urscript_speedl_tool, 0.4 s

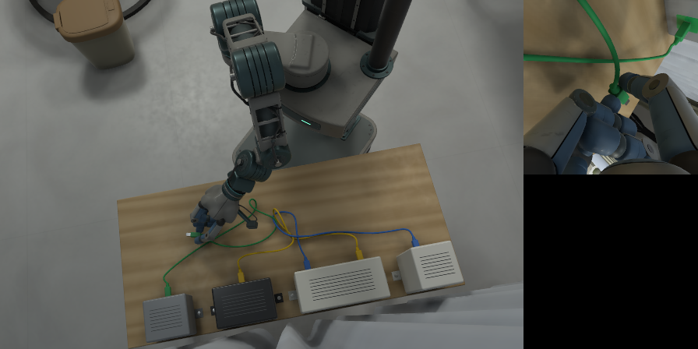R -231 1173 236, -61 64 -47, -75 -66 8, 0, tips 0 22 127, 25 0 164, 0 -18 95, 2 0 148. Base. Camera 1211, -5 95 32, 100 5 0

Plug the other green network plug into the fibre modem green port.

speedl(in_tool([0.078, -0.047, -0.184, -0.02, 0.13, -1.29]), a=5)
rq_move(255)
set_thumb([0.000, 0.000, 0.000])
set_index([0.000, 0.000, 0.000])
set_middle([0.000, 0.000, 0.000])
set_ring([0.017, 0.000, -0.010])
set_base([0.000, 0.000, 0.000])
